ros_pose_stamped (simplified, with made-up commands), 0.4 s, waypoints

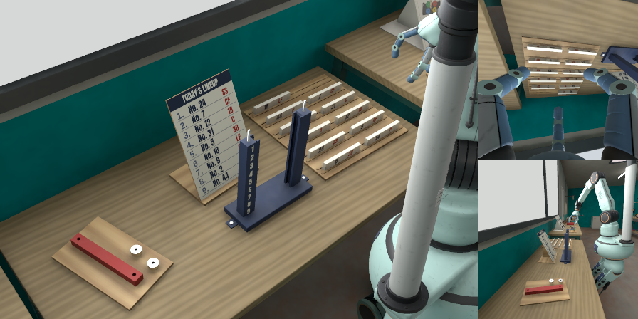R 304 -292 277, 23 19 -95, 35 90 26, 93, tips 0 -58 147, 46 27 147, -46 27 147. Base. Camera -317 796 1036, 55 -47 -69, -62 -78 3
pose: {position: {x: 0.3038, y: -0.2924, z: 0.2773}, orientation: {x: 0.192, y: 0.970, z: 0.117, w: 0.095}}
gripper: {position: 0.0934}
thumb: {thumb_x: 0.0000, thumb_y: -0.0582, thumb_z: 0.1468}
index: {index_x: 0.0458, index_y: 0.0266, index_z: 0.1468}
middle: {middle_x: -0.0458, middle_y: 0.0266, middle_z: 0.1468}
base: {forward: 0.0000, left: 0.0000, turn_left: 0.000}

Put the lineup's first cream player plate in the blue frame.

pose: {position: {x: 0.3278, y: -0.2759, z: 0.2120}, orientation: {x: 0.296, y: 0.923, z: 0.204, w: 0.133}}
gripper: {position: 0.0819}
thumb: {thumb_x: 0.0000, thumb_y: -0.0528, thumb_z: 0.1468}
index: {index_x: 0.0440, index_y: 0.0251, index_z: 0.1468}
middle: {middle_x: -0.0439, middle_y: 0.0252, middle_z: 0.1468}
base: {forward: -0.0001, left: 0.0000, turn_left: 0.000}
